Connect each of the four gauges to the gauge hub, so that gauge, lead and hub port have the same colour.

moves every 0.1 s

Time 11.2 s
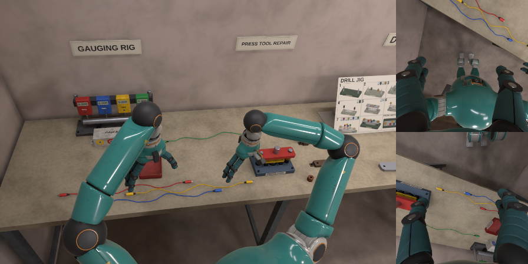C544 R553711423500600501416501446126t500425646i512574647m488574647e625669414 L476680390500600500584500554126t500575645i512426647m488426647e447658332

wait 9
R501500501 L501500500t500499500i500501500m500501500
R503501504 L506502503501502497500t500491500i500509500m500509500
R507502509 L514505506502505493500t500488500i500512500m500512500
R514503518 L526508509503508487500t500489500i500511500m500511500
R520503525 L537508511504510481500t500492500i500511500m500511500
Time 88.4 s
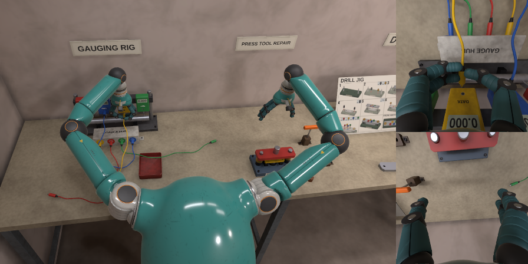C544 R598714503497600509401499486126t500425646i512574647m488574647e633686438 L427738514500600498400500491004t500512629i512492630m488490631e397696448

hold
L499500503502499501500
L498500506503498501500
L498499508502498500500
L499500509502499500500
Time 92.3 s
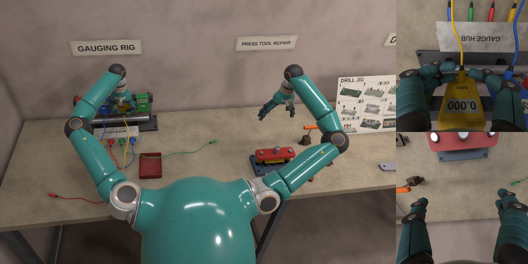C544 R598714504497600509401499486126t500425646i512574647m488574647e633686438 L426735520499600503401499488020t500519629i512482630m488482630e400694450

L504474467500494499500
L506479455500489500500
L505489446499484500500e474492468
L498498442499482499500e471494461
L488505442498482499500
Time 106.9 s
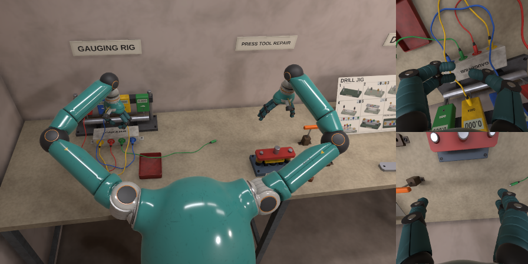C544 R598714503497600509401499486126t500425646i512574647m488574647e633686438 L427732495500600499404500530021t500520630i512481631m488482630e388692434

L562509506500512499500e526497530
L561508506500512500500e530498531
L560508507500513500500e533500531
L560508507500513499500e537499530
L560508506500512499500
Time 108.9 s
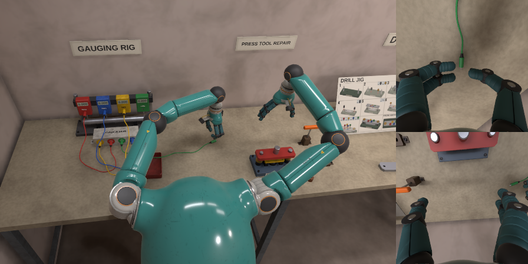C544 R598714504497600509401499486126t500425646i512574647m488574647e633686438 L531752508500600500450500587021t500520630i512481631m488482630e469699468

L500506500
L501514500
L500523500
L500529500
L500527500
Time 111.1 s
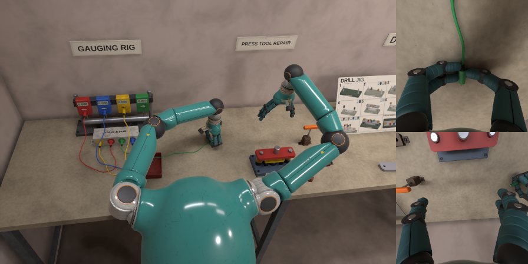C544 R598714503497600509401499486126t500425646i512574647m488574647e633686438 L532768508500600500450500587008t500514629i512490631m488488630e467709470

Lt500494497i500502498
Li500503499
Li500504499
Li500504498m500505498
hold
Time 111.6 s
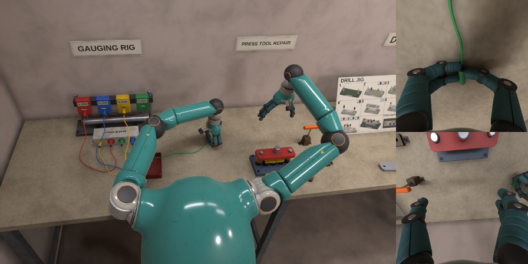C544 R598714503497600509401499486126t500425646i512574647m488574647e633686438 L532768508500600500450500587006t500513629i512490630m488489630e467709470

L500499500t500493496i500505497m500506497
L498494500t500488492i500510494m500511494
L495487500501499500500t500482488i500515491m500516491e495488500
L491478500500496500500t500482488
L487469500500492500500t500482487m500516491
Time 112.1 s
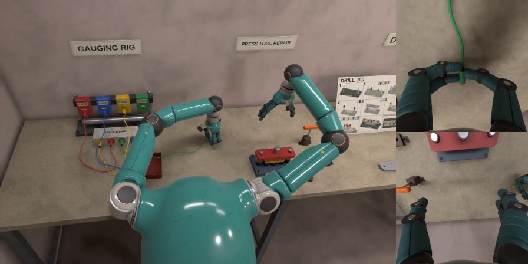C544 R598714503497600510401499486126t500425646i512574647m488574647e633686438 L530763508500600500448500585004t500512629i512492630m488490630e465705470

L480462500500487500500t500482487i500515491
L472458500500483500500m500517490
L463460500499481500500t500481487e468476497
L457464500499481500500e463477495
L452471500499481500500e459482494
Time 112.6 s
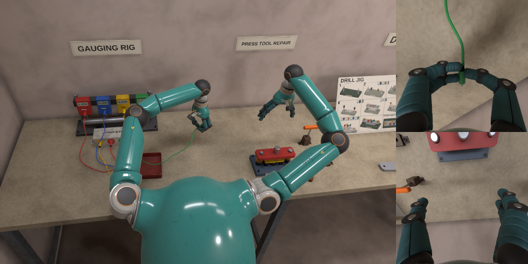C544 R598714503497600509401498486126t500425646i512574647m488574647e633686438 L513742508500600500424500565004t500511629i512492630m488490631e449692468

L449476500499480500500e456486492
L447482501499480500500
L445487501500480501500
L444491501500480501500
L443493502499480500500e459496484
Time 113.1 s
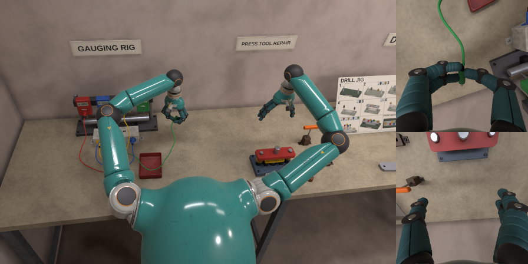C544 R598714504497600509401498486126t500425646i512574647m488574647e633686438 L483732508500600500405500531004t500511629i512492630m488490631e425688462

L444495503499481500500e463497483
L445497505499481500500e466500483
L448502509499482500500
L455506513500484501500
L469512517500488501500
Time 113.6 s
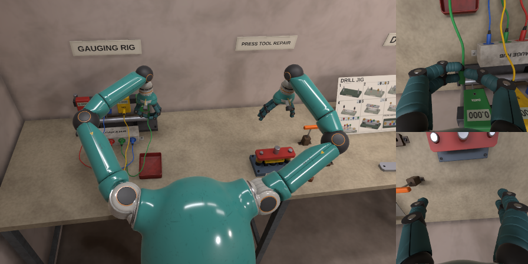C544 R598714503497600510401499486126t500425646i512574647m488574647e633686438 L454732511501600499400501497004t500511629i512492630m488490631e408689453

L482516518500493500500
L492514515500497500500
L497510510
L500505505
hold
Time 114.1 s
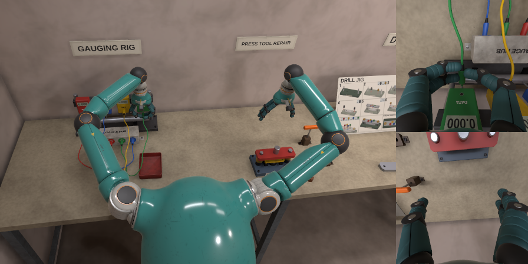C544 R598714504497600509401499486126t500425646i512574647m488574647e633686438 L449738517501600499400501490004t500511629i512492630m488490631e409693455

hold
hold
L500499503501500501500
L499499507502499501500
L499499509
L499499510501499501500
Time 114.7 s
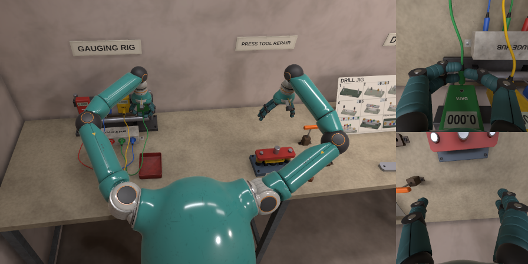C544 R598714503497600509401499486126t500425646i512574647m488574647e633686438 L448738520500600501401500489004t500511629i512492630m488490631e410693456

L499500510
L499500510
L499500509
L498499509
L498499510
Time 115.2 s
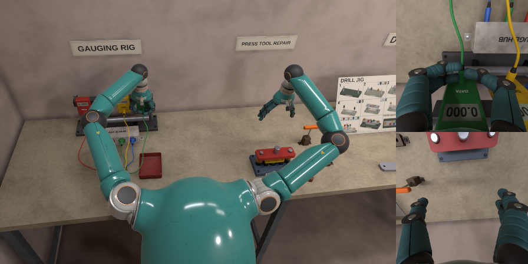C544 R598713503497600510401499486126t500425646i512574647m488574647e633686438 L448738524499600501401499489004t500511629i512492630m488489631e414693459

L498500511
Le505496501
hold
hold
L499500506501500499500
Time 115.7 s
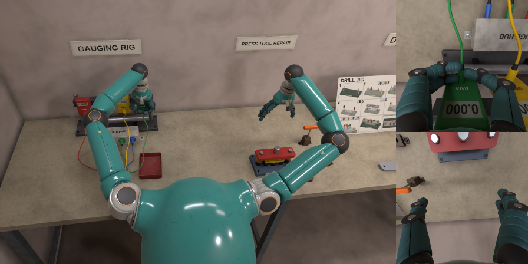C544 R599713503497599510401499486126t500425646i512574647m488574647e633686438 L447738525499600501401499489004t500511630i512491630m488490631e415692459

hold
hold
L499500504
L499500501
L500500499
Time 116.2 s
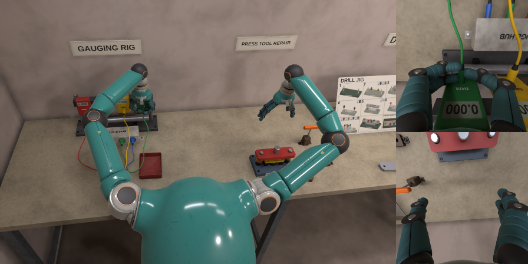C544 R599714503497600510401499486126t500425646i512574647m488574647e633686438 L447738525499600502401500489004t500511630i512491630m488490631e414692459

L500500498
hold
hold
hold
Lt500489496i500507499m500508498
Lt500512510i500485511m500487510
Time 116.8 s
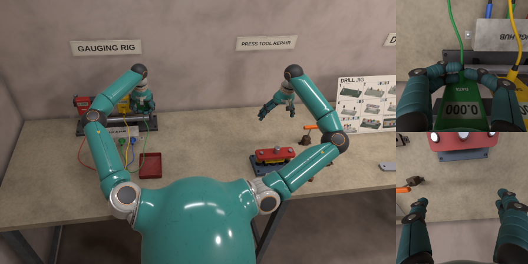C544 R598714504497600509401499486126t500425646i512574647m488574647e633686438 L447738525500600502401500489004t500511630i512491631m488489631e414692458

Lt500528514i500472513m500474513
Lt500534512i500469510m500471510
Li500476506m500476506
Lt500511501m500488502
Li500495501
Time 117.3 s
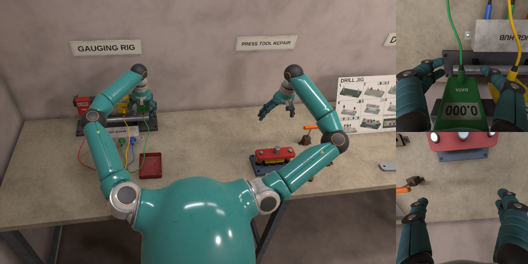C544 R598714503497600509401499486126t500425646i512574647m488574647e633686438 L447738525500600502401500489070t500545645i512458645m488458645e413692458

hold
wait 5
L500499500
L501492497
L502484491
L503474479
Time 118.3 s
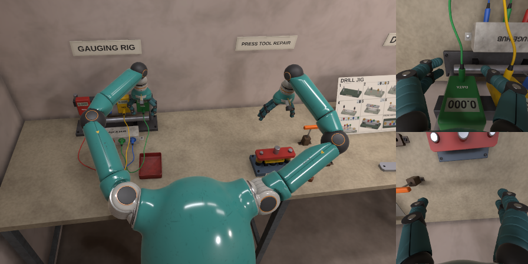C544 R598714504497600509401499486126t500425646i512574647m488574647e633686438 L448734523500600502401500489070t500544644i512457645m488457645e413691457

L504465467
L505462456
L506465449e481480476
L506472452e484483478
L505479460e488488483
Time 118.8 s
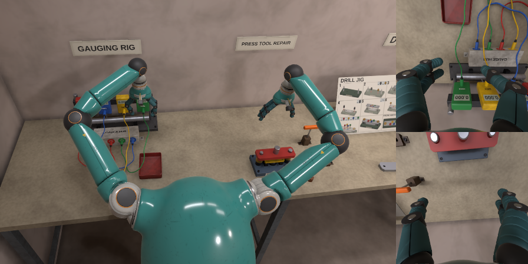C544 R598714503497600509401498486126t500425646i512574647m488574647e633687438 L451716500499600503401500489070t500544644i512457645m488457645e404681446

L504486472
L503491483
L501496492
L500499498
hold
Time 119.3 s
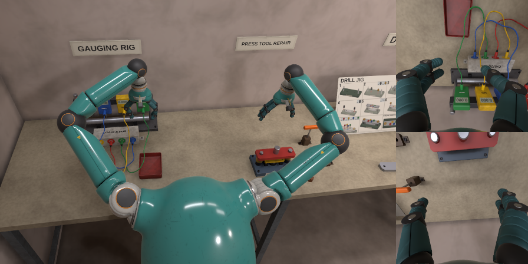C544 R598714503497600509401499486126t500425646i512574647m488574647e633686438 L453712491500600502401500489070t500544644i512457645m488457645e401679442

hold
hold
hold
hold
hold
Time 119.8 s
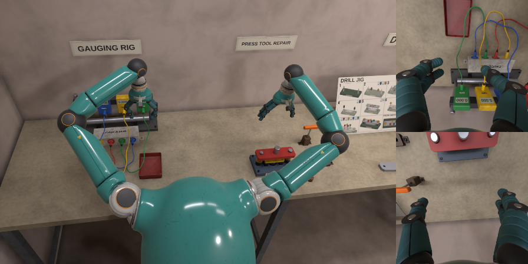C544 R598714503497600509401499486126t500425646i512574647m488574647e633686438 L453712491500600502401500489070t500544644i512457645m488457645e402679442

hold
hold
hold
hold
hold
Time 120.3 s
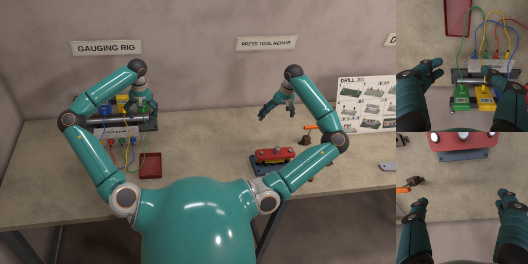C544 R598714503497600509401499486126t500425646i512574647m488574647e633686438 L453712491500600502401500489070t500544644i512457645m488457645e402679442

done
